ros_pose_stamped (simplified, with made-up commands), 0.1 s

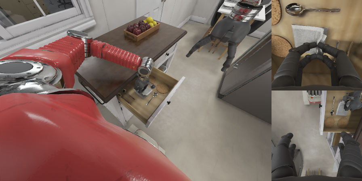R 544 1 1061, 0 0 -100, 0 100 0, 126, tips 18 -74 147, 18 74 147, -18 74 147, -18 -74 147. L 406 241 761, 2 9 -100, -100 6 -2, 0, tips 18 8 144, 18 -6 143, -18 -4 142, -18 5 142. Camera 92 43 1321, 42 33 -84, 62 -79 0
right_pose: {position: {x: 0.5438, y: 0.0008, z: 1.0610}, orientation: {x: 0.000, y: -1.000, z: 0.000, w: 0.001}}
right_gripper: {position: 0.1261}
right_thumb: {thumb_x: 0.0184, thumb_y: -0.0738, thumb_z: 0.1467}
right_index: {index_x: 0.0184, index_y: 0.0736, index_z: 0.1467}
right_middle: {middle_x: -0.0184, middle_y: 0.0736, middle_z: 0.1467}
right_ring: {ring_x: -0.0184, ring_y: -0.0736, ring_z: 0.1467}
left_pose: {position: {x: 0.4056, y: 0.2406, z: 0.7611}, orientation: {x: -0.686, y: 0.726, z: 0.024, w: 0.039}}
left_gripper: {position: 0.0000}
left_thumb: {thumb_x: 0.0185, thumb_y: 0.0079, thumb_z: 0.1436}
left_index: {index_x: 0.0184, index_y: -0.0065, index_z: 0.1433}
left_middle: {middle_x: -0.0184, middle_y: -0.0044, middle_z: 0.1420}
left_ring: {ring_x: -0.0184, ring_y: 0.0052, ring_z: 0.1420}

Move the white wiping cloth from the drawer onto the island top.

left_pose: {position: {x: 0.4173, y: 0.2346, z: 0.7837}, orientation: {x: -0.686, y: 0.727, z: 0.024, w: 0.038}}
left_thumb: {thumb_x: 0.0184, thumb_y: -0.0136, thumb_z: 0.1315}
left_index: {index_x: 0.0184, index_y: 0.0240, index_z: 0.1233}
left_middle: {middle_x: -0.0184, middle_y: 0.0228, middle_z: 0.1243}
left_ring: {ring_x: -0.0184, ring_y: -0.0233, ring_z: 0.1239}
